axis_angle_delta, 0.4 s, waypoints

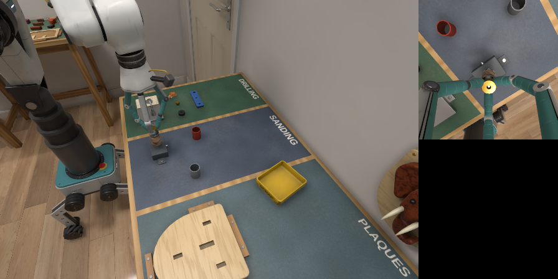R 414 -411 104, 0 0 -100, -91 -41 0, 17, tips 0 -14 198, 14 7 199, -12 7 199. Base. Camera 431 -893 534, 21 65 -73, 94 -33 -2

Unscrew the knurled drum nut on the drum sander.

position: -0.1 0.0 0.1; rotation: 0.00 -0.01 1.00 51.7; gripper: 1.4; thumb: 0.0 1.7 -0.6; index: -2.7 -1.3 -1.2; middle: 2.7 -1.1 -1.2
base: 0.0 0.0 0.0
